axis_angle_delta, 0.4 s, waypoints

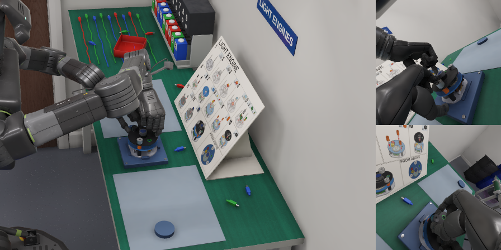R 518 -20 84, 0 0 -100, 25 -97 0, 8, tips 15 31 124, 15 65 125, 7 43 64, -10 41 57, -22 41 52. L 463 25 61, 36 -40 -84, -56 63 -54, 29, tips 15 -16 124, 15 -77 126, 6 -44 74, -10 -40 66, -21 -39 60. Base. Camera 164 -1469 1246, 24 76 -60, 97 -25 8

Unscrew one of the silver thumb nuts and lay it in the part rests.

right position: 0.0 0.0 -0.2; rotation: 0.00 0.01 -1.00 41.3; gripper: 1.2; thumb: 0.0 -0.3 0.0; index: 0.0 0.1 0.0; middle: -0.1 0.0 0.8; ring: 0.0 -0.1 0.6; little: 0.2 -0.3 0.5
left position: 0.0 0.0 -0.3; rotation: 0.58 0.80 0.13 0.6; gripper: 2.7; thumb: 0.0 0.0 0.0; index: 0.0 0.4 0.0; middle: 0.0 0.0 0.1; ring: 0.0 0.1 0.0; little: 0.0 -0.1 0.0
base: 0.0 0.0 0.0
